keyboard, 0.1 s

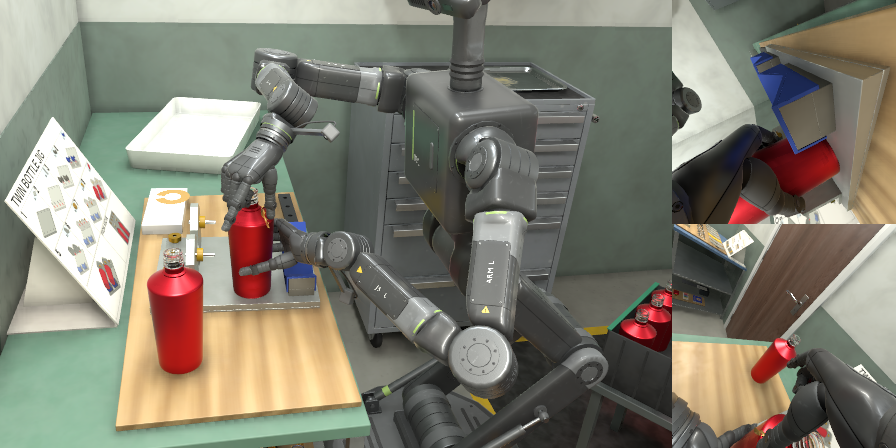R -127 545 1051, -11 98 -17, -54 -21 -81, 75, tips 16 -15 122, 15 106 124, 6 44 74, -10 40 66, -22 39 59. L -138 665 1115, -95 30 -8, 7 -3 -100, 69, tips 15 -4 125, 21 -90 128, 4 -87 126, -13 -90 121, -28 -103 103. Base. Camera 762, 2 46 89, 100 -5 0

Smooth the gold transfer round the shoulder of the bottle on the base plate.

R> a1 s3 x3 L> x14
